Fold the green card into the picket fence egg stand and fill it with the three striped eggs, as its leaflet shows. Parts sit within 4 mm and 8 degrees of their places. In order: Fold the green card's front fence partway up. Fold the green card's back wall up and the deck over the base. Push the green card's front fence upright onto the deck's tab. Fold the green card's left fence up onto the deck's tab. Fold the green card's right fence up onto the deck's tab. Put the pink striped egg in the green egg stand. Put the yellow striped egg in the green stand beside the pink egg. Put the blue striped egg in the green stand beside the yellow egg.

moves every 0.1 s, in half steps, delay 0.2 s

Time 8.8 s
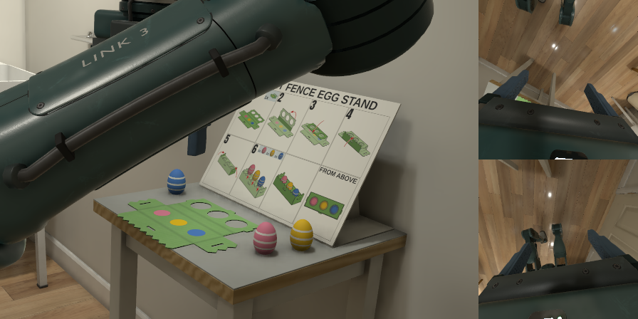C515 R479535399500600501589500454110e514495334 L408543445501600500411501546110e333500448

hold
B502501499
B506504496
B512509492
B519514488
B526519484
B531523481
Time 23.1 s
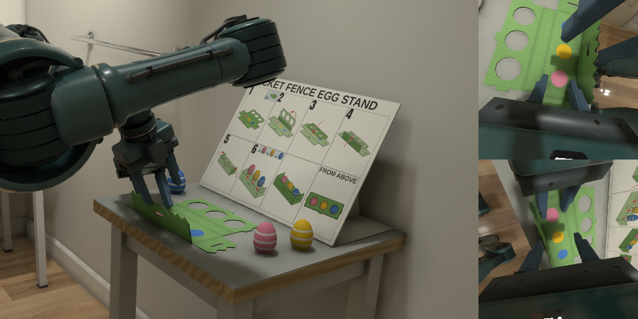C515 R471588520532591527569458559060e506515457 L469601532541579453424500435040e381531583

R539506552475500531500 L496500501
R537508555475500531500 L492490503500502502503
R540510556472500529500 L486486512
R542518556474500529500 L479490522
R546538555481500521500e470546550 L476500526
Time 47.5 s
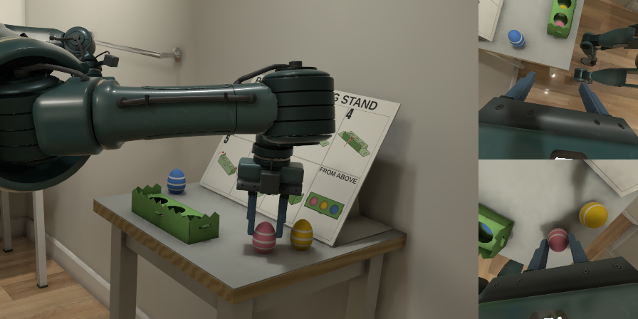C515 R520594493500600500600500493039e520526419 L432573563533586462425500434086e339527577

R442440540
R422470554
R411492561
R411498561e482488576
R411500561e478488577
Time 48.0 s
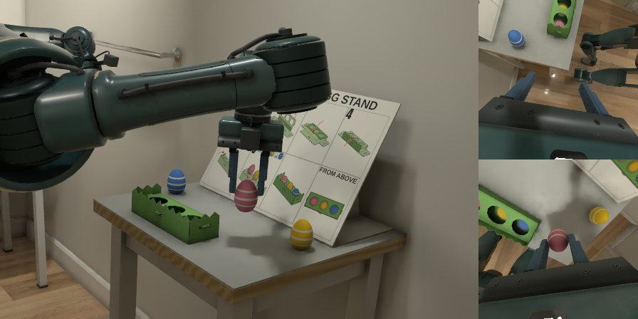C515 R508579501500600500600500493039e518517427 L432573563533586462425500434086e339527577

R411500561e473490580
R409500562e469496580
R411500561e463496579
R416502559e460496574
R424506553
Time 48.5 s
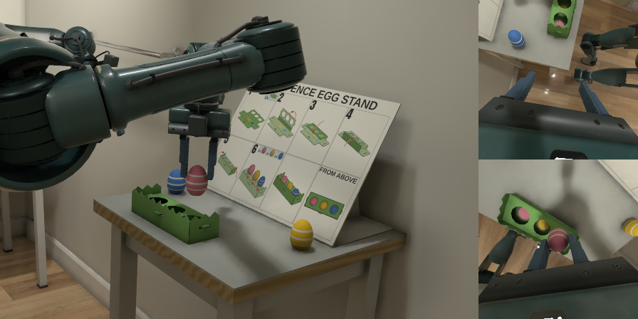C515 R485578517500600499600499493039e511515448 L432573563533586462425500434086e339527577

R442510540
R462514525
R482510511
R495504505
hold
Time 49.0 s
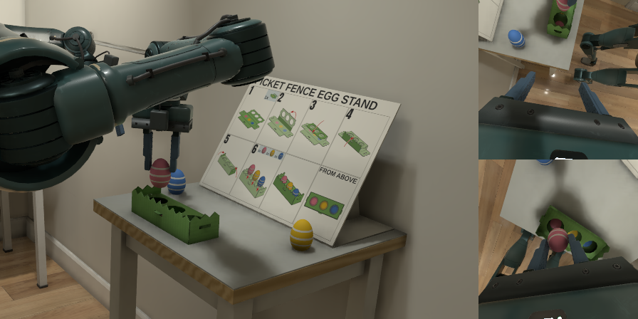C515 R468580529500600499600500493039e502516463 L432573563533586462425500434086e339527577

hold
hold
R501518504
R501538508
R501550506
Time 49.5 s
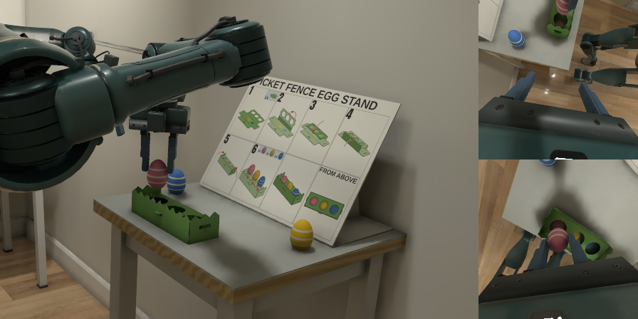C515 R467581529500600500600500493039e502516464 L432573563533586462425500434086e339527577

R500548502
R500540500
R500532498e500510502
R500522500
R500514500
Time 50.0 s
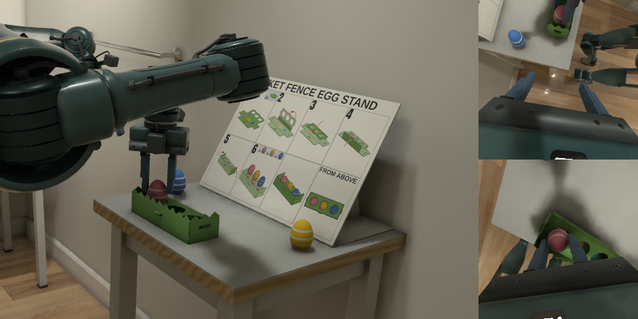C515 R467592530500600500600500493039e502522466 L432573563533586462425500434086e339527577

R500508500
hold
hold
R500500500500500500510
R500500500500500500509
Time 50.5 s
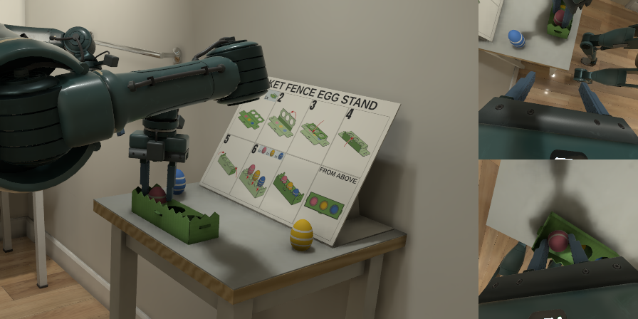C515 R467595530500600500600500493039e502523466 L432573563533586462425500434086e339527577

hold
hold
R500494500
R500474500
R504452499500500500503
R525438490
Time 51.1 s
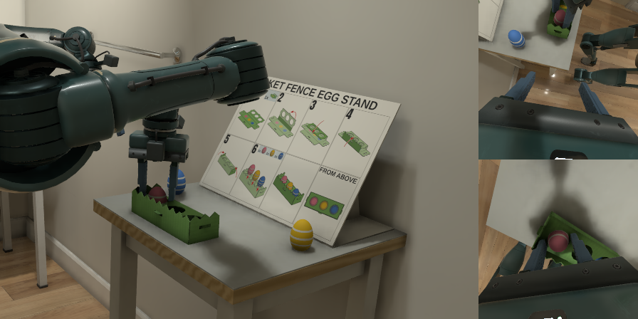C515 R467595530500600500600500493048e502523466 L432573563533586462425500434086e339527577

R547440480500500500505
R574460467e533478444
R589482461e536488437
R598496457e537500433
R598502457e534508436
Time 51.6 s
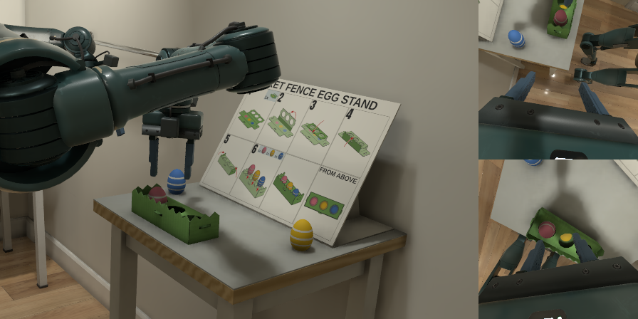C515 R476582527500600500600500493056e506517459 L432573563533586462425500434086e339527577

R598502457e530508436
R598502457e525508441
R598502457e521508444
R598502457e517510446
R598502455e514510451
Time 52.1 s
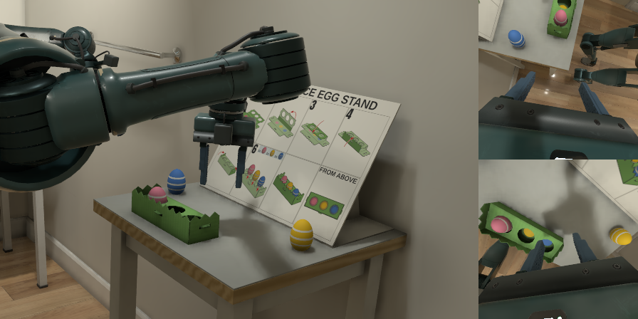C515 R501582515500600500600500493056e514518442 L432573563533586462425500434086e339527577

R598502455e511510458
R594502458e509506466
R587502463
R568502470
R549500478
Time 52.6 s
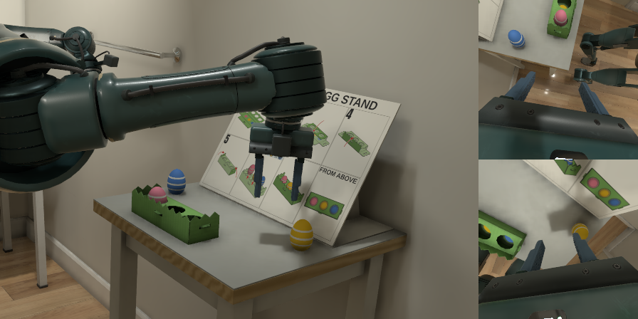C515 R526582504500600500600500493056e518521430 L432573563533586462425500434086e339527577

R527500489
hold
hold
R498500500
hold
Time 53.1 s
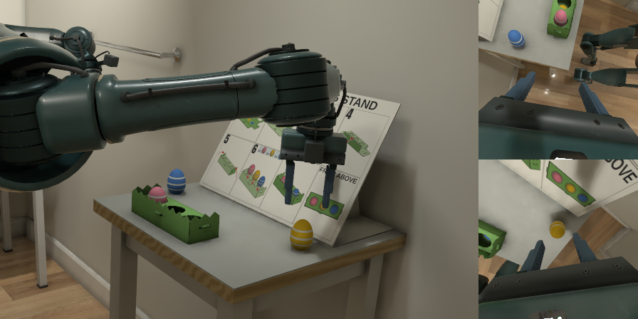C515 R538582499500600500600500493056e519522427 L432573563533586462425500434086e339527577

hold
hold
R498518502500500500494
R496536503
R496550501500500500495
R498550500500500500495
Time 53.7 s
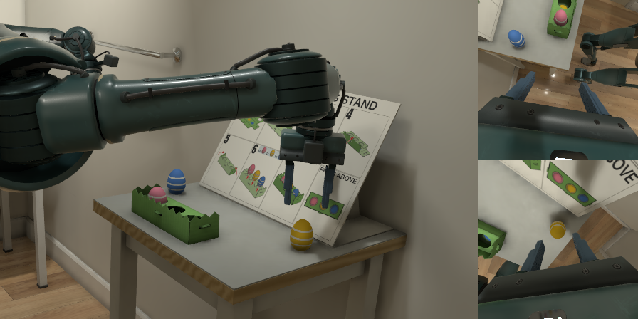C515 R537583499500600500600500493053e519523427 L432573563533586462425500434086e339527577

R500542500
R500530500
R500518500
R500510498
R500504500
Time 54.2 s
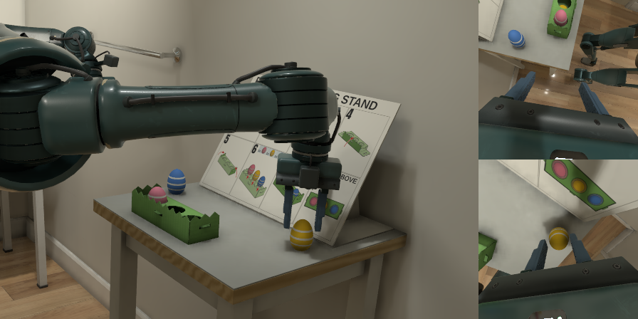C515 R537594500500600500600500493045e519528428 L432573563533586462425500434086e339527577

hold
R500500500500500500495
hold
R500500500500500500495
R500500500500500500495
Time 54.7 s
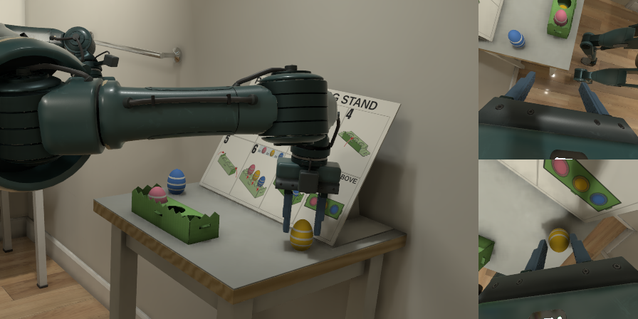C515 R537596500500600500600500493042e519529428 L432573563533586462425500434086e339527577

hold
R500500500500500500495
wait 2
R496474503e498482500
R490448504e496468501
R477424508
R462420512
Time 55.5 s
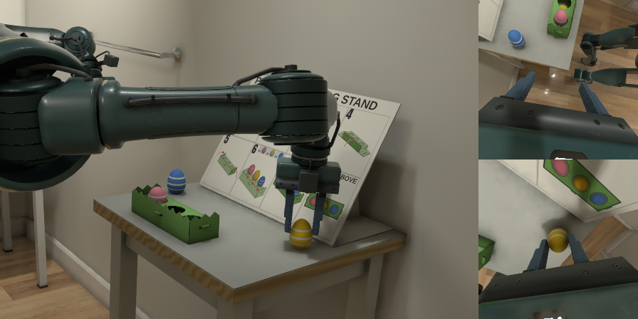C515 R537594500500600500600500493039e519528428 L432573563533586462425500434086e339527577

R435438523
R414470529
R400490531e492482528
R398496531e491482532
R396498534e488486540
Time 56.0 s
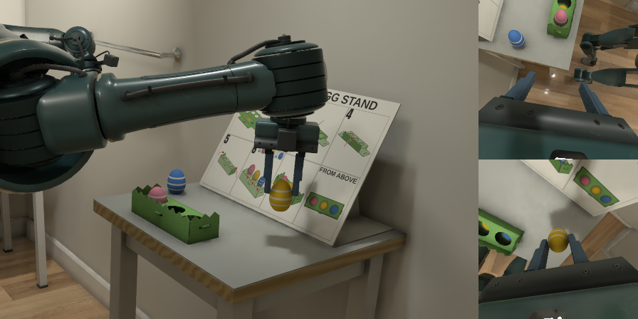C515 R524579504501600500600499493039e518520429 L432573563533586462425500434086e339527577

R398502533e486490547
R398500533e484490547
R398500533e480490552
R404502530e478492552
R413506527e478496550
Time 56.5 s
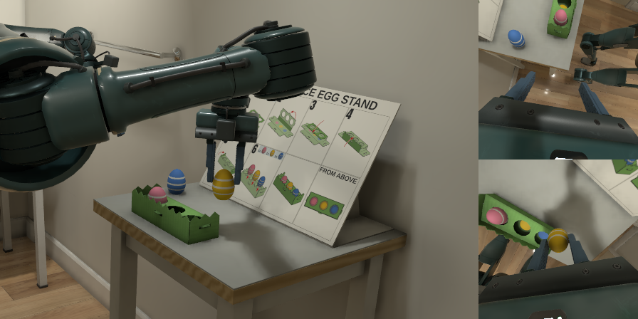C515 R497578512501600500600499493039e514516440 L432573563533586462425500434086e339527577

R435510521e482500539
R456514515e488502526
R479510508
hold
hold
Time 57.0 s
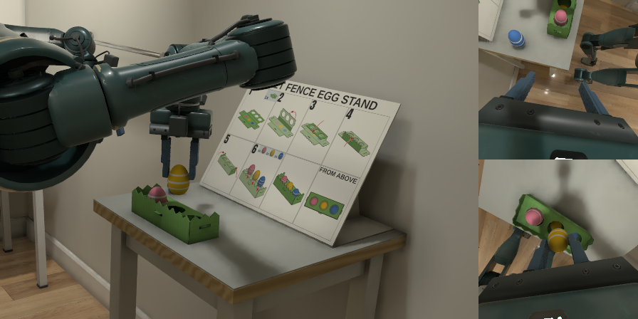C515 R478580519501600500600499493039e509515452 L432573563533586462425500434086e339527577

hold
hold
R502518498
R502538498
R500550498
R498548500
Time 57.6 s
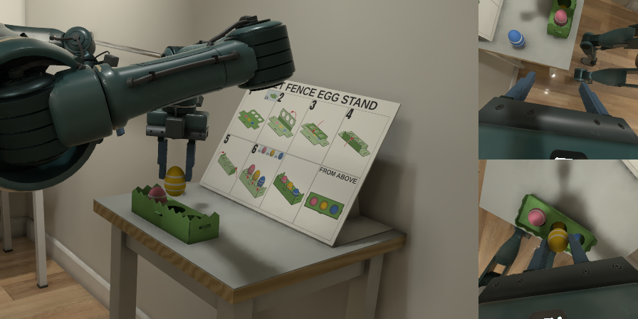C515 R477582519500600500600500493039e509516452 L432573563533586462425500434086e339527577

R498540498
R500532500
R500522500
R500514500
R500508500
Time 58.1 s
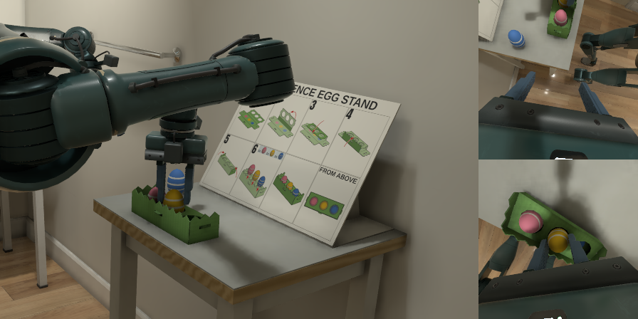C515 R477593519500600500600500493039e510522454 L432573563533586462425500434086e339527577

hold
hold
hold
R500500500500500500510
R500500500500500500509
hold
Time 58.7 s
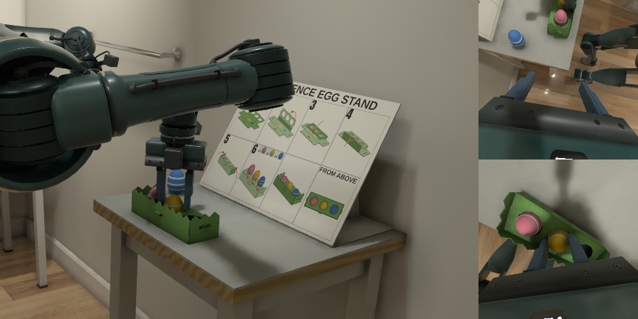C515 R477595519500600500600500493039e510523454 L432573563533586462425500434086e339527577

hold
R500486500 L512504500504508501470
R500462500e499474492 L535508502513520504500
R507440491e503464481 L553512503519528507500e583460521
R518428475500500500503e510462462 L560512504522530509500
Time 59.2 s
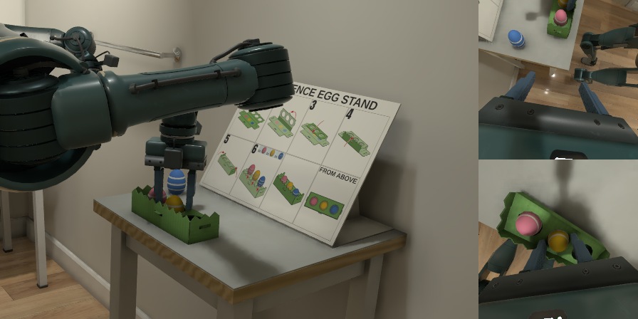C515 R477595519500600500600500493048e510523454 L432574563532587462424500435086e340527577

R533434452500500500507e518468440 L560512506521532507500
R546452434e525476419 L560514506521532507500
R554470420e527488406 L560514506521532507500
R557480414e524496401 L560512504521532507500
R556484412e519502395 L562512506521532507500
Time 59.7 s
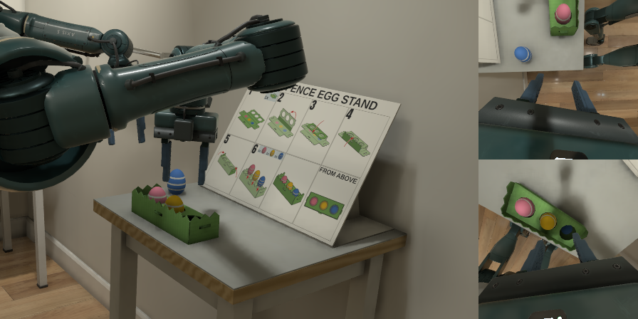C515 R483579510500600500600500493055e513514442 L447577564517594472409505459056e363518581

R556486412e513506394 L562512506521532507500
R556488412e505508396 L562512506521532507500
R559490413e499512397 L560512506521532507500
R557490414e491514400 L556512507519528507500
R557488414 L552508506517526505500
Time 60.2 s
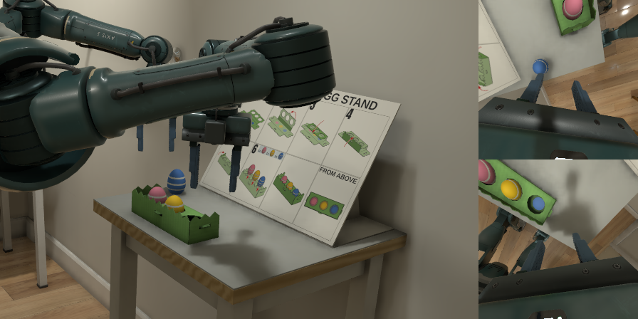C515 R497575487500600500600500493055e517515415 L463580565505599487401504488056e386514579

R555488416 L535506504512518502500
R553488418 L517502503506508501500
R545490432 L504502501502502500500
R534492448 L500500500
R521496468
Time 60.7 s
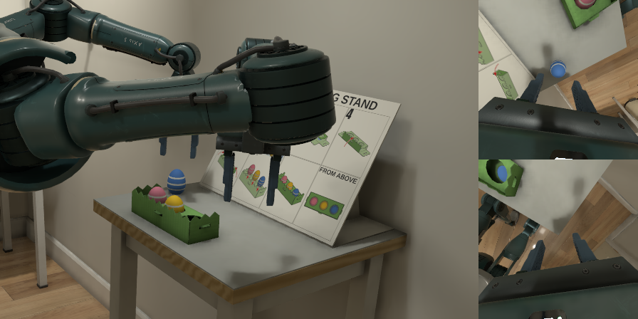C515 R511572465500600500600500493055e513520390 L474582566500600500400500507056e400514574

R510498486
hold
hold
hold
L500518498500500500495
